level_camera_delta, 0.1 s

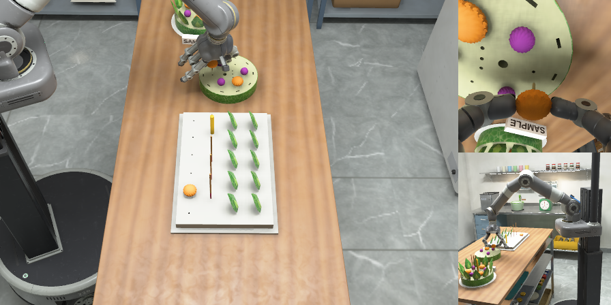R -42 1205 1279, -11 94 32, -95 0 -32, 32, tips 0 -30 157, 30 102 174, 0 25 159, -30 94 176. Base. Camera 1293, 1 80 60, 100 -1 0

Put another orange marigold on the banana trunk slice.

R500503500499500499485t500506498i500506496m500492497r500500500
